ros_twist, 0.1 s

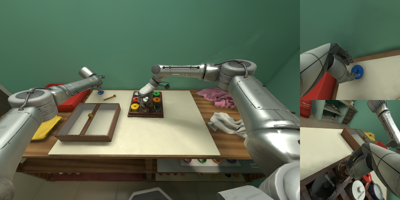R 629 -57 88, -3 6 -100, -29 96 7, 4, tips 17 39 134, 26 63 136, 7 56 133, -11 44 66. L 912 313 61, 6 2 -100, -96 -29 -6, 34, tips 15 -26 134, 26 -75 135, 7 -76 135, -11 -43 71. Base. Camera 140 -13 567, 73 -12 -67, -16 -99 0

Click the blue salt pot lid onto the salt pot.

right_twist: {linear: {x: -0.003, y: -0.008, z: -0.039}, angular: {x: 0.00, y: 0.00, z: 0.00}}
right_gripper: {position: 0.000}
right_thumb: {thumb_x: 0.001, thumb_y: -0.027, thumb_z: 0.009}
right_index: {index_x: 0.000, index_y: 0.017, index_z: 0.008}
right_middle: {middle_x: -0.003, middle_y: 0.020, middle_z: 0.009}
right_ring: {ring_x: 0.000, ring_y: 0.005, ring_z: -0.015}
left_twist: {linear: {x: 0.000, y: 0.000, z: 0.000}, angular: {x: 0.00, y: 0.00, z: 0.00}}
left_gripper: {position: 0.033}
left_thumb: {thumb_x: 0.000, thumb_y: 0.000, thumb_z: 0.000}
left_index: {index_x: 0.000, index_y: 0.000, index_z: 0.000}
left_middle: {middle_x: 0.000, middle_y: 0.000, middle_z: 0.000}
left_ring: {ring_x: 0.000, ring_y: 0.000, ring_z: 0.000}
cmd_vel: {linear: {x: 0.000, y: 0.000}, angular: {z: 0.00}}
